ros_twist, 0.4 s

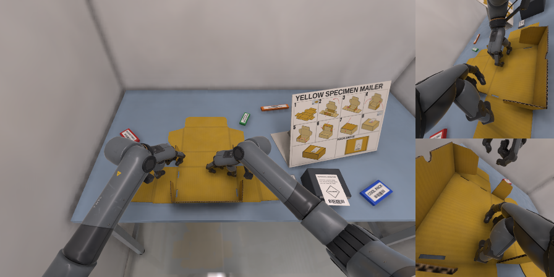R 540 -57 784, 0 0 -100, 33 94 1, 26, tips 17 17 108, 27 76 110, 6 44 75, -13 41 67. L 499 135 882, 1 -1 -100, -74 67 -1, 25, tips 17 -18 107, 27 -75 109, 6 -44 75, -13 -40 67. Base. Head 0 50. Camera 126 -1 1493, 64 0 -77, 0 -100 0

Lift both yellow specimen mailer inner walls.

right_twist: {linear: {x: -0.016, y: -0.061, z: 0.189}, angular: {x: 0.15, y: -0.03, z: 0.05}}
right_gripper: {position: 0.025}
right_thumb: {thumb_x: 0.000, thumb_y: 0.003, thumb_z: -0.001}
right_index: {index_x: 0.001, index_y: -0.013, index_z: -0.005}
right_middle: {middle_x: 0.000, middle_y: 0.000, middle_z: 0.000}
right_ring: {ring_x: 0.000, ring_y: 0.000, ring_z: 0.000}
left_twist: {linear: {x: -0.087, y: 0.209, z: -0.035}, angular: {x: -0.19, y: -0.13, z: -1.09}}
left_gripper: {position: 0.025}
left_thumb: {thumb_x: 0.000, thumb_y: 0.000, thumb_z: 0.000}
left_index: {index_x: 0.000, index_y: 0.000, index_z: 0.000}
left_middle: {middle_x: 0.000, middle_y: 0.000, middle_z: 0.000}
left_ring: {ring_x: 0.000, ring_y: 0.000, ring_z: 0.000}
cmd_vel: {linear: {x: 0.000, y: 0.000}, angular: {z: 0.002}}
head: {pan: 0.00, tilt: 0.00}
